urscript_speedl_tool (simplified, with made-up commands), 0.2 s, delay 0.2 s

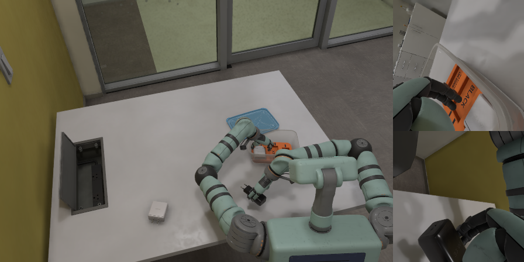R 179 1228 880, -23 94 23, -73 -1 -68, 36, tips 14 13 105, 18 62 105, 4 62 105. L 239 1254 1166, -4 95 32, -99 -7 8, 63, tips 14 0 104, 18 -77 105, 3 -74 106. Base. Camera 1316, -4 69 72, 100 5 0

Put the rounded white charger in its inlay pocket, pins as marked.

right: speedl(in_tool([0.000, 0.000, 0.000, 0.00, 0.00, 0.00]), a=5)
right: rq_move(189)
right: set_thumb([0.000, 0.000, 0.000])
right: set_index([0.000, 0.000, 0.000])
right: set_middle([0.000, 0.000, 0.000])
left: speedl(in_tool([-0.035, 0.000, -0.088, 0.00, 0.00, 0.00]), a=5)
left: rq_move(66)
left: set_thumb([-0.003, -0.005, -0.001])
left: set_index([0.000, 0.000, 0.000])
left: set_middle([0.000, 0.000, 0.000])
set_base([0.000, 0.000, 0.00])
